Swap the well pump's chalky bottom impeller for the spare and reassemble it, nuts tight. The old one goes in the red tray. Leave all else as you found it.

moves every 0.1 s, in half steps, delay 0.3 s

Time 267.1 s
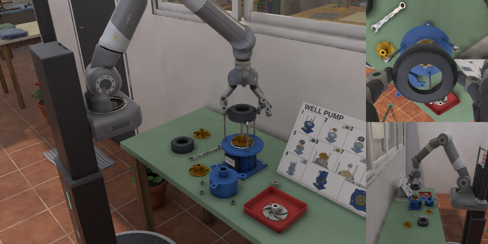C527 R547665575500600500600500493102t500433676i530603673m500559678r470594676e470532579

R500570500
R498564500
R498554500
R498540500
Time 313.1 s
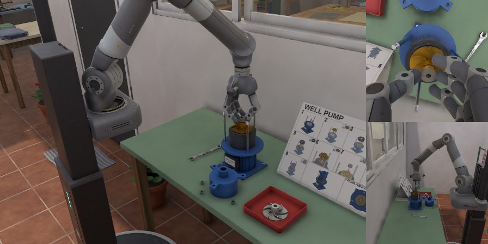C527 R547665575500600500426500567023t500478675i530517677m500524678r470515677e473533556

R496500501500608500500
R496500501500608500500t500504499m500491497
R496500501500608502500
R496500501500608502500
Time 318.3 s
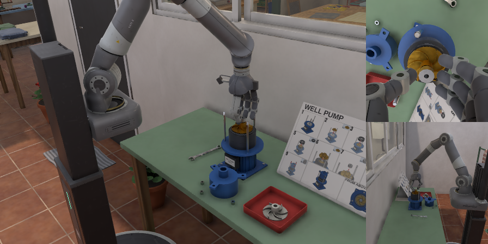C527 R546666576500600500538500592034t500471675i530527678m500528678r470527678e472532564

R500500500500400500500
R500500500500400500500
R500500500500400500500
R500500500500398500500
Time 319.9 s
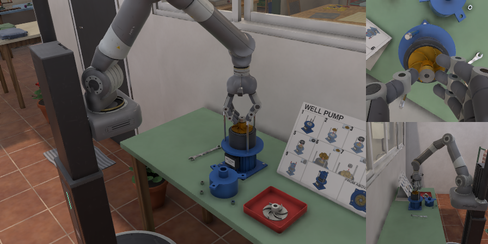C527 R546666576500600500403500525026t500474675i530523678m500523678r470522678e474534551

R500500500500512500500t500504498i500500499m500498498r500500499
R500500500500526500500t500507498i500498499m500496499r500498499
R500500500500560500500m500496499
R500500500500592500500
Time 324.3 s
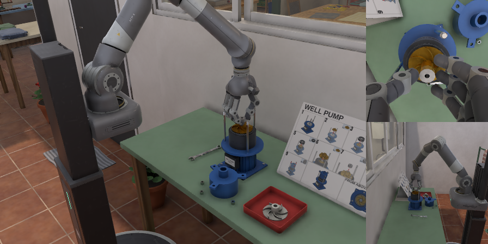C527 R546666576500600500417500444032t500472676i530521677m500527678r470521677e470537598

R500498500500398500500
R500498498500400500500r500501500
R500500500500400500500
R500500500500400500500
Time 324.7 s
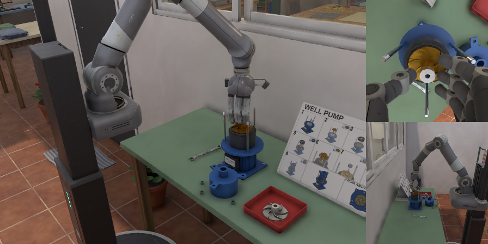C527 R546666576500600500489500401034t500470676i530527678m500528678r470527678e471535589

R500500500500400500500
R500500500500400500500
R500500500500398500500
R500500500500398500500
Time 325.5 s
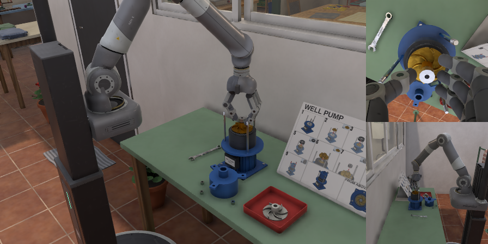C527 R546666576501600500598499478034t500470676i530527678m500528678r470527678e472532576

R500500500500398502500
R500500500500398500500
R500500500500400500500
R500500500500400500500
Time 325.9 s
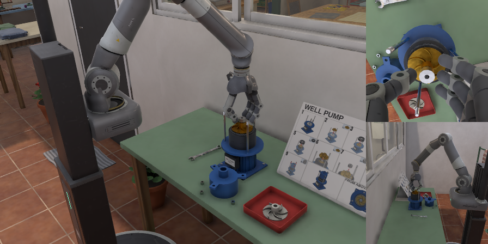C527 R546666576500600500585500553034t500470676i530527678m500528678r470527678e472532569

R500500500500400500500
R500500500500400500500
R500500500500398500500
R500500500500398500500
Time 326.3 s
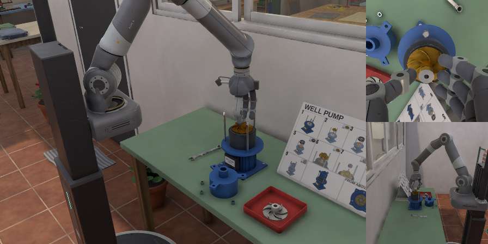C527 R546666576500600500514500599034t500470676i530527678m500528678r470527678e473532563

R500500498500400500500
R500500498500400500500
R500500500500406500500
R500500502500442500500
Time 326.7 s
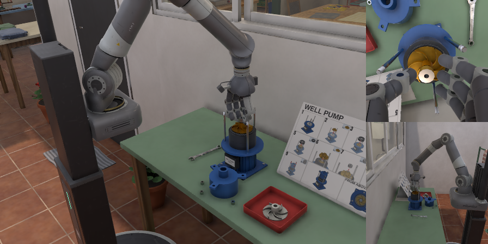C527 R546666575500600500440500580034t500470676i530527678m500528678r470527678e473533557

hold
R500500500500498500500
R500500500
Rt500504500i500496500m500495500r500496500
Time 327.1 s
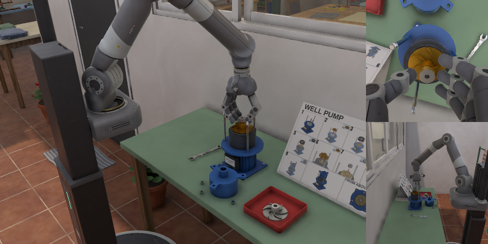C527 R546666576500600500416500554034t500470676i530527678m500528678r470527678e474533554

Rt500505500i500495500r500495500
R498500500500502500500t500505500i500495500m500494500r500495500
Rt500505500i500495500m500494500r500495500
R500500500500502500500t500502500i500495500r500495500
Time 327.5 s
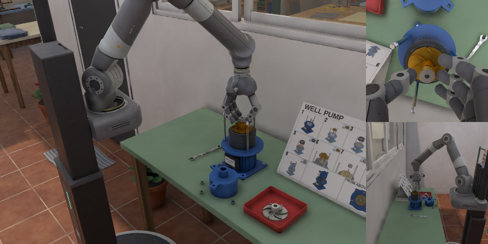C527 R546666575500600500416500554029t500472676i530525678m500525678r470525678e474533554

R500500500500502500500t500502499i500499499m500499499r500499499
R500500500500506500500t500505498i500499499m500497498r500499499
R500500500500514500500t500507497i500499499m500496498r500499499
R500500500500526500500
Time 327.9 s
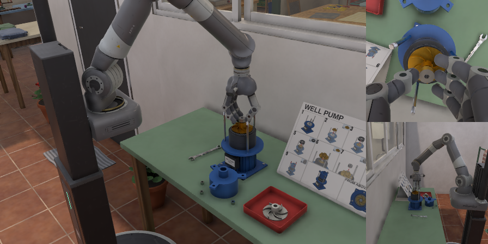C527 R546666575500600500417500556025t500475676i530520678m500522679r470520678e474533554

R500498500500558500500t500507498i500498500m500495499r500498500
R500498500500588500500
R498498500500600500500
R498498502500602500500m500494498
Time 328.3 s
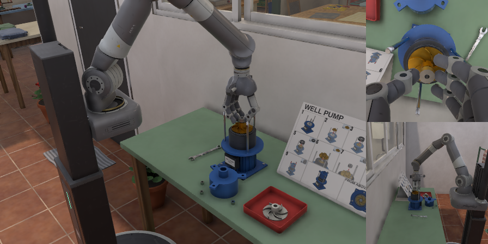C527 R546666575500600500440500580023t500476675i530519677m500523678r470518677e474533556

R498500502500602500500t500507498m500493498
R500500502500602500500i500499500r500499500
R500500500500602500500
R500498502500602500500
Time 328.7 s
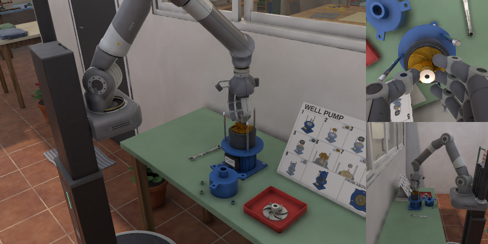C527 R546666575500600500504500600023t500476675i530518677m500522678r470518677e473532562

R500498502500604500500
R500500502500602500500
R500500502500602500500e499500520
R500500502500602500500
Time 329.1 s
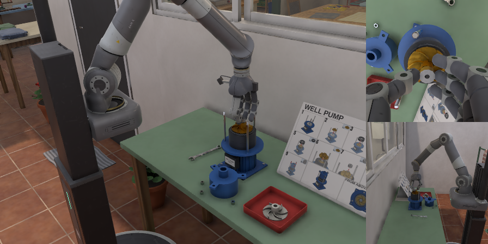C527 R546666575500600500574500567023t500476675i530517677m500522678r470517677e472532568

R500500500500602500500
R500500502500602500500
R500500502500602500500
R500498500500604500500
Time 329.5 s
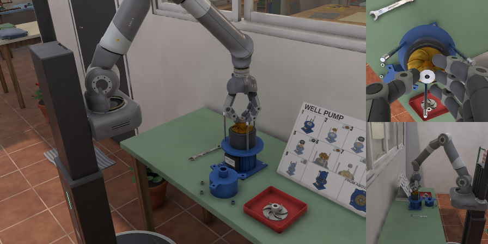C527 R546667575500600500600500495023t500476675i530517677m500523678r470517677e472532573

R500500500500604500500
R500500500500602500500
R500500500500602500500
R500500500500602500500
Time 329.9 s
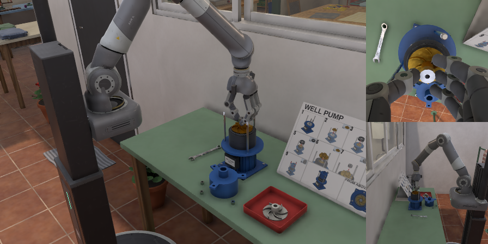C527 R546667576500600500566500425023t500477675i530517677m500523678r470517677e471533580

R500500500500602500500
R500500500500602500500
R500500500500602500500
R500500500500602500500
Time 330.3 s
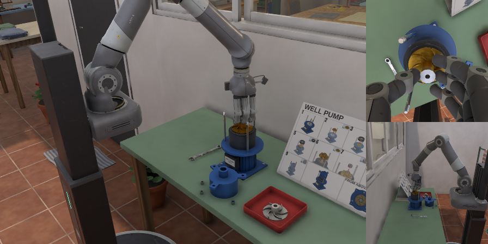C527 R546667576500600500484500401023t500477675i530517677m500523678r470517677e471534587

R500500500500602500500
R500500500500602500500
R498500500500602500500
R498500500500594500500
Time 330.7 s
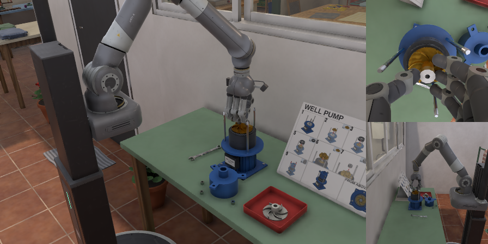C527 R546667576500600500425500434023t500477675i530517677m500523678r470517677e471537596

R498500500500558500500e499510520
R498500500500520500500
hold
hold
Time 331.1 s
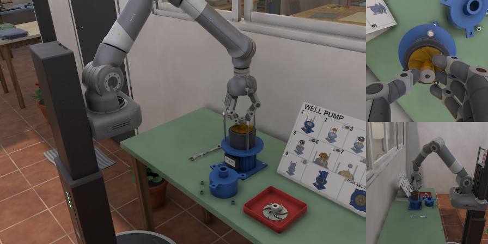C527 R546667576500600500400500492023t500477675i530517677m500523678r470517677e470541604

R498500500500496500500t500503499m500496499
R498498500500492500500t500499500m500499500
R498498500500484500500t500498500i500502500m500502500r500502500
R500500500500470500500t500497500i500503500m500503500r500503500
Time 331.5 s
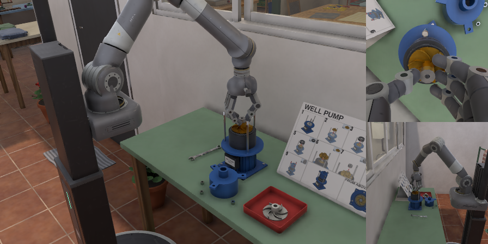C527 R546667575500600500400500493023t500477675i530517677m500523678r470517677e470541604

R500500500500440500500t500497500i500505500m500505500r500505500
R500500498500414500500t500495500i500508500r500508500
R500500500500402500500t500497500i500507501r500507501
R500500500500398500500m500501500r500506501
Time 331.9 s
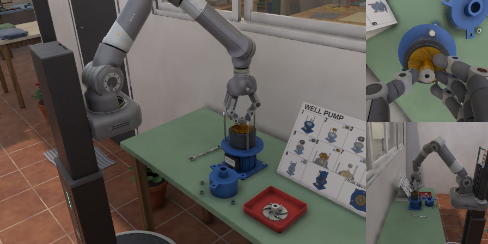C527 R546667576500600500409500459030t500473676i530520677m500526679r470520677e471539600

R500498500500398500500i500503501
R500498500500398500500
R500500500500400500500m500499499
R500500500500400500500
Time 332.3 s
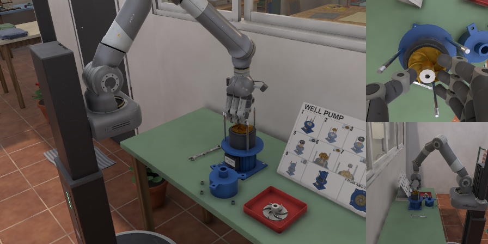C527 R546667576500600500455500411034t500471676i530526678m500528679r470527678e471535592

R500500500500400500500
R500500500502400500500
R500500500502398500500
R500498498500398500500
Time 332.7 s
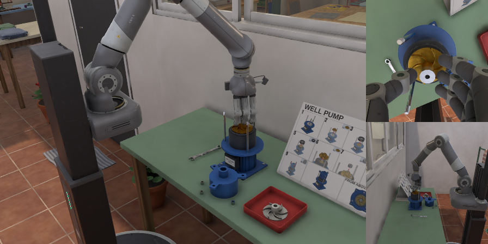C527 R546667576500600500530500405033t500471676i530527678m500527678r470527678e471533584

R498498500500400500500
R498500500500400500500
R500502500500400500500
R500500500500400500500
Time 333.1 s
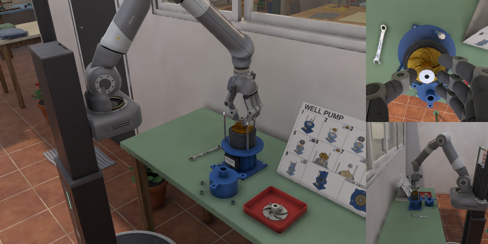C527 R546666576500600500593500462033t500471676i530527678m500527678r470527678e472532577

R500498500500400500500
R500500500500398500500
R502500500500398500500
R502500500500400500500
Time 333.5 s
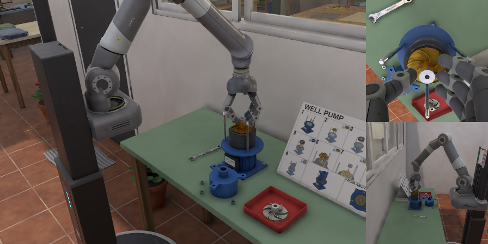C527 R546667576500600500593500538033t500471676i530527678m500527678r470527678e472532571

R500500500500400500500
R498500500500400500500
R500500500500400500500
R500500500500398500500
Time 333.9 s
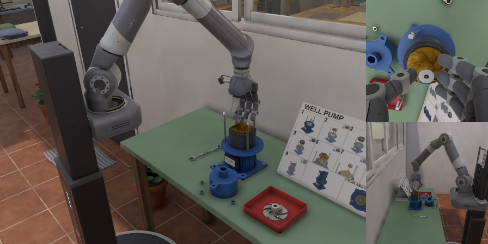C527 R546667576500600500548500588033t500471676i530527678m500527678r470527678e473532565

R500500500500398500500
R500500500500400500500
R500500500500400500500
R500500500500406500500
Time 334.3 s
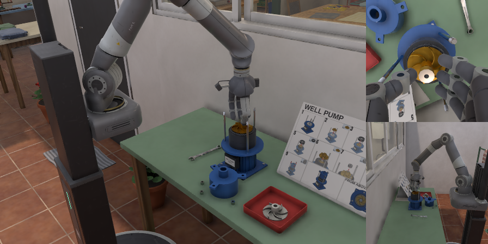C527 R546667576500600500472500596033t500471676i530527678m500527678r470527678e473532559

R500500500500442500500
R500500500
R500500500500498500500
hold
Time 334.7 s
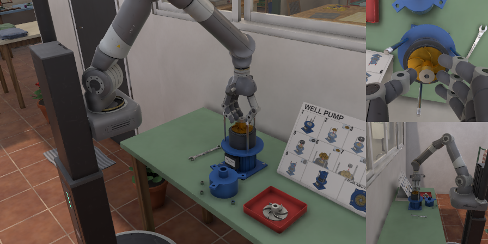C527 R546667575500600500421500561033t500471676i530527678m500527678r470527678e474533554

hold
Rt500504500i500495500m500497500r500496500
R498500502500502500500t500505500m500496500r500495500
Ri500494500r500495500
R500500500500502500500t500505500i500495500m500496500r500495500
Rt500499500i500496500m500496500r500495500
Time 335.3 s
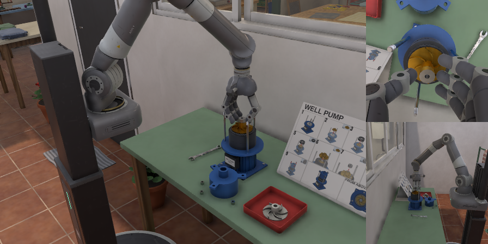C527 R546667575500600500420500560031t500472676i530525678m500526678r470526678e474533554

R500500500500506500500t500501500i500499500m500501500r500499500
R500500500500514500500t500503498i500499499m500499499r500500499
R500500500500526500500t500507498i500498499m500498499r500499499
R500500500500556500500t500509497i500497499m500496499r500498499
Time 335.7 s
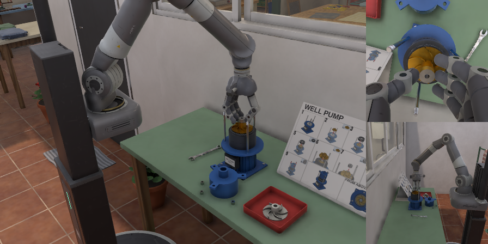C527 R546667575500600500421500562025t500474676i530519678m500523678r470520678e474533554

R498500500500586500500
R498500500500600500500m500496499
R498500502500602500500m500496499
R498500502500602500500m500495499r500499500
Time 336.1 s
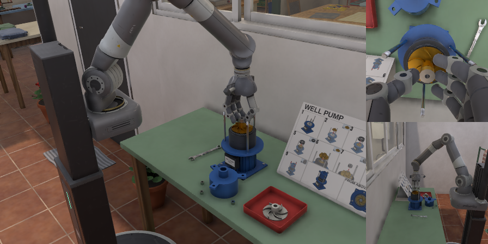C527 R546667575500600500445500584023t500477675i530518677m500523678r470519677e474533557

R498500502500602500500
R498500502500602500500r500499500
R498500502500602500500i500499500
R498500502500602500500
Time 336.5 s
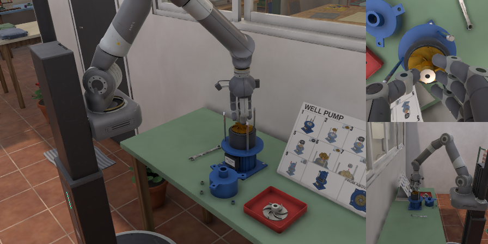C527 R546667575500600500520500598023t500477675i530517677m500523678r470518677e473532563

R499500504500600500500
R501500504500600500500
R500500502500602500500r500499500
R500500502500602500500
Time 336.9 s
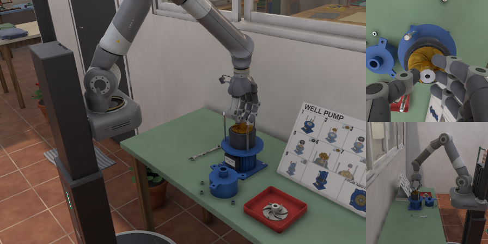C527 R546667575500600500588500548023t500477675i530516677m500523678r470517677e472532570

R500500502500602500500
R502500502500602500500
R502500502500600500500e499504520
R502500502500600500500
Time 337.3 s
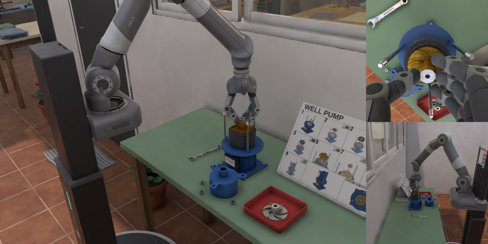C527 R546667575500600500598500481023t500477675i530516677m500523678r470517677e472532576

R502500500500602500500t500506499
R502500500500602500500
R502500500500600500500m500494499
R502500500500602500500i500499500
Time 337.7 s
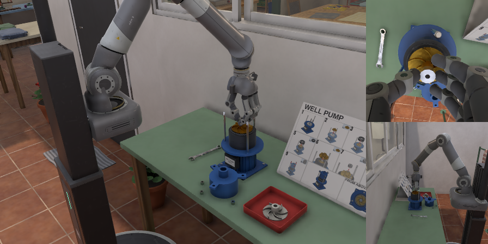C527 R546667576500600500549500413023t500477675i530516677m500523678r470517677e472533581

R500500500500602500500t500507498m500493498r500499500
R500500498500600500500
R500500498500600500500i500499500
R500502498500602500500
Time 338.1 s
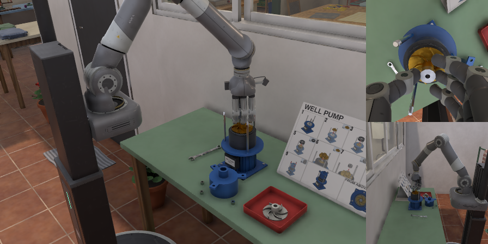C527 R546667576500600500483500402022t500477676i530515677m500523678r470517677e471535589

R500502498498602500500
R498500498498600500500
R498500498500594500500
R498500498500558500500
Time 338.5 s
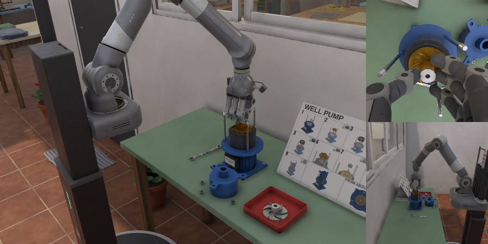C527 R546667576500600501418500442022t500477676i530515677m500523678r470516677e471538598

R498500500500520500500
hold
hold
R498500498500496500500t500505499m500495499
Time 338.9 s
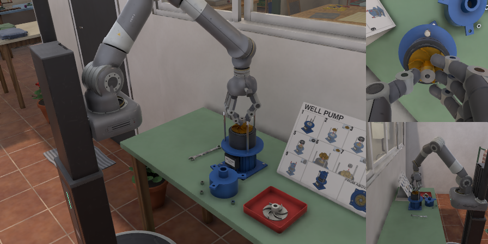C527 R546667576501600500400501494022t500477676i530514677m500523678r470516677e470541604

R498500498500492500500t500502500m500498500
R498500500500484500500t500499500i500501500m500501500r500501500
R498502500500472500500t500498500i500503500m500502500r500503500
R498502500500440500500t500497499i500504500m500504499r500504500
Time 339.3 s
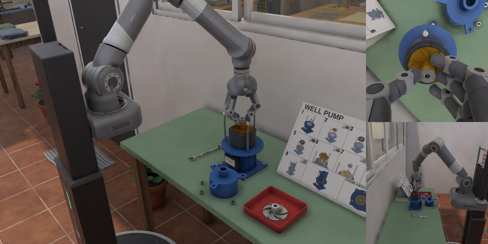C527 R546667576501600500400501491023t500477676i530514677m500523678r470516677e470540604

R498500500500410500500t500496500i500505500m500505500r500505500
R500498500500398500500t500494500i500510501r500508501
R500500500500396500500t500496500m500501500r500508501
R502500500500396500500t500498500i500507501
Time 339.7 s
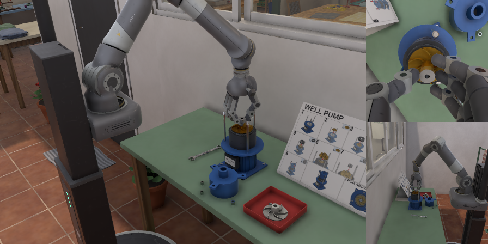C527 R546667576500600500409501459028t500474676i530517677m500526678r470518677e470538598

R500500500500396500500
R500498500500396500500i500502500
R500500500500396500500
R500500500500396500500r500501500
